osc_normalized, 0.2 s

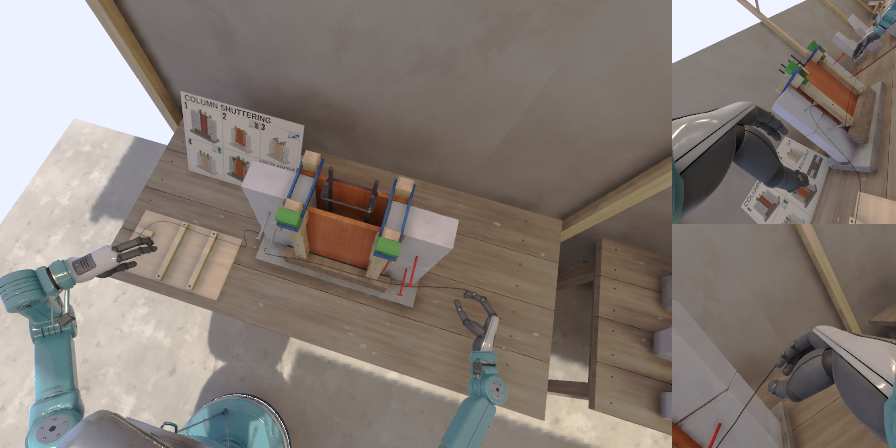R 712 -566 232, 62 76 -21, 78 -61 10, 21, tips 15 30 125, 22 68 126, 4 64 125. L 556 237 363, 50 -28 -82, -57 60 -56, 66, tips 15 -6 125, 21 -87 126, 4 -87 126. Base. Camera 459 -261 1203, 35 8 -93, 29 -96 2

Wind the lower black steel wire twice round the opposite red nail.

[-0.001, 0.013, -0.003, 0.000, 0.000, 0.000, 0.42, 0.000, 0.000, 0.000, 0.000, -0.010, 0.001, 0.000, 0.000, 0.000, 0.000, 0.000, 0.000, 0.000, 0.000, 0.000, -0.38, 0.000, 0.000, 0.000, 0.000, 0.000, 0.000, 0.000, 0.000, 0.000, 0.000, 0.000, 0.000]
